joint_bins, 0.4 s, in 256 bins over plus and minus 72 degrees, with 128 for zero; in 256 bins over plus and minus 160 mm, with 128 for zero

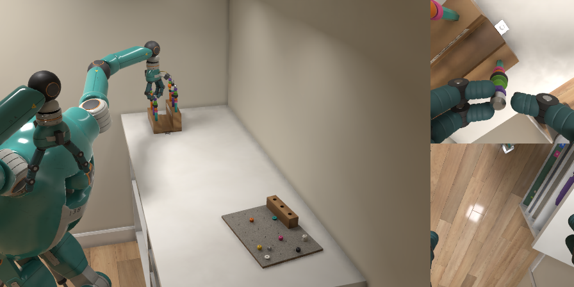R joints 169 100 -91 121 140 -115 4, 278 -284 1166, -1 0 -100, 47 88 0, 126, tips 0 -75 146, 12 74 147, -12 74 147. L joints 117 144 -100 59 -79 96 -161, 64 793 967, 0 -1 -100, -17 -99 1, 14, tips 0 16 129, 12 -14 130, -12 -14 131. Torso joints 395. Base. Camera 971 -1208 1772, -26 86 -43, 96 29 0

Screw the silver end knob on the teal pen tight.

128 128 128 128 128 128 128 255 128 128 128 128 128 128 128 128 128 128 128 128 128 128 128 140 43 128 130 128 128 126 128 128 126 128 128 128 128 128
